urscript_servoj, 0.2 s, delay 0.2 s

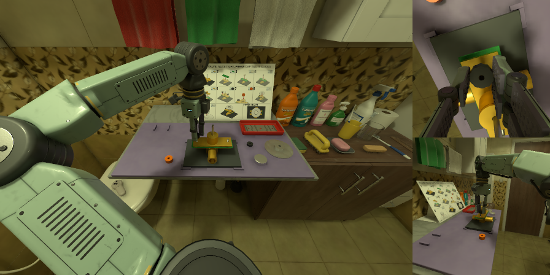R joints -72 116 69 108 59 99 -120, 634 72 120, 1 0 -100, 97 -23 1, 25. Torso joints 605. Base. Camera 241 6 438, 76 6 -65, 7 -100 0
servoj([-1.2551, 2.0234, 1.2096, 1.8795, 1.0234, 1.7345, -2.0920])
rq_move(203)
set_torso([0.605])
set_base([0.000, 0.000, 0.0000])

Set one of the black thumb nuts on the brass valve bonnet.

servoj([-1.2576, 2.0138, 1.2231, 1.8971, 1.0352, 1.7181, -2.0966])
rq_move(234)
set_base([0.000, 0.000, 0.0001])
